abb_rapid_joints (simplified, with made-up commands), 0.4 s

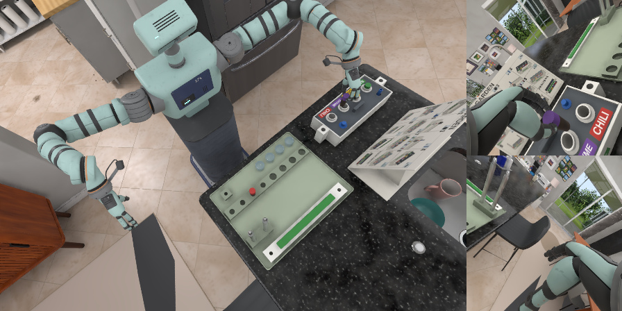R joints 113 116 -88 116 -113 84 -169, 415 -439 1190, 0 0 -100, 98 -18 1, 81, tips 13 -10 103, 18 89 104, 3 90 105. L joints 76 100 -68 90 125 -62 11, 513 468 1103, 0 -1 -100, -97 23 0, 19, tips 12 -23 104, 20 -55 105, 5 -55 105. Torso joints 270. Base. Camera 795 -179 1904, -41 15 -90, 59 80 -13
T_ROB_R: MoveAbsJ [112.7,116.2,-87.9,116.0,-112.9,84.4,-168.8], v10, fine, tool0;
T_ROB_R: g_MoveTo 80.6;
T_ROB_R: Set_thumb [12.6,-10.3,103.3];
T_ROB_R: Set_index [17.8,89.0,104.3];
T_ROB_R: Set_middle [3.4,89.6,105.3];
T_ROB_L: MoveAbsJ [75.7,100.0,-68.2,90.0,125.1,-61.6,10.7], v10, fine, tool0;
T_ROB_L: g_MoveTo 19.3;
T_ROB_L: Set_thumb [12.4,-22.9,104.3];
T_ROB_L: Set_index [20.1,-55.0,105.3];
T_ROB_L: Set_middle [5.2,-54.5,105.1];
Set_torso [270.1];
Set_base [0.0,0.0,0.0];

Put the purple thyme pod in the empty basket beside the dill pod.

T_ROB_R: MoveAbsJ [112.7,116.2,-87.9,116.1,-112.9,84.3,-168.7], v10, fine, tool0;
T_ROB_L: MoveAbsJ [76.0,100.3,-73.9,86.5,127.3,-57.1,3.6], v100, fine, tool0;
T_ROB_L: g_MoveTo 4.8;
T_ROB_L: Set_thumb [13.6,-33.8,101.5];
T_ROB_L: Set_index [19.1,-48.4,103.5];
T_ROB_L: Set_middle [4.8,-50.7,103.6];
Set_base [-0.1,-0.1,0.0];
